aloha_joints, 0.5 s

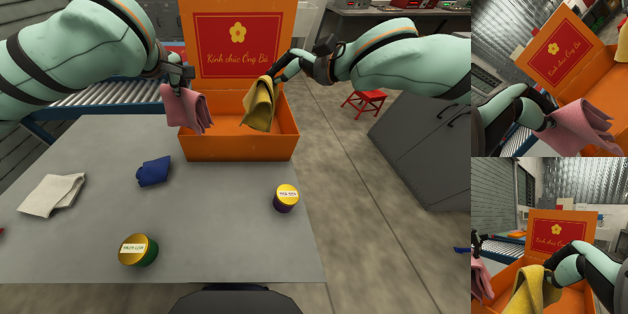R joints 110 77 -78 113 76 -36 104, 600 -81 297, 16 72 -67, 97 0 24, 0, tips 8 34 103, 18 44 106, 4 49 107. L joints 98 61 -51 113 89 -110 104, 598 130 277, 27 0 -96, -96 0 -27, 3, tips 3 -31 104, 18 -44 105, 4 -48 107. Torso joints 150. Base. Head 0 36. Camera 222 -4 473, 63 0 -77, 0 -100 0
[1.710, 1.072, -0.895, 1.977, 1.554, -1.912, 1.813, 0.03, 0.003, -0.031, 0.104, 0.018, -0.044, 0.105, 0.004, -0.048, 0.107, 1.917, 1.342, -1.364, 1.978, 1.325, -0.629, 1.817, 0.00, 0.008, 0.034, 0.103, 0.018, 0.044, 0.106, 0.004, 0.049, 0.107, 0.150, 0.000, 0.000, 0.000, 0.001, 0.621]

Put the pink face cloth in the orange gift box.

[1.707, 1.064, -0.896, 1.964, 1.547, -1.906, 1.803, 0.01, 0.019, -0.071, 0.080, 0.016, -0.019, 0.090, 0.004, -0.031, 0.097, 1.913, 1.336, -1.367, 1.966, 1.328, -0.621, 1.807, 0.01, 0.018, 0.070, 0.081, 0.015, 0.017, 0.090, 0.004, 0.032, 0.097, 0.150, -0.001, 0.001, 0.000, 0.001, 0.621]
